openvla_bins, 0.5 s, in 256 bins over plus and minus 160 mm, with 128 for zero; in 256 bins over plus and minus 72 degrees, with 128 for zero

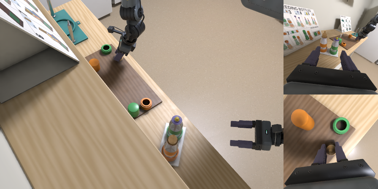R -115 -187 1503, -41 45 79, 12 -84 54, 30. L 330 139 1124, -96 -4 27, 18 -82 54, 66. Base. Camera 1197, 1 -54 -84

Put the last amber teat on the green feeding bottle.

166 153 63 131 118 98 74 128 128 128 128 128 128 179 128 128 128
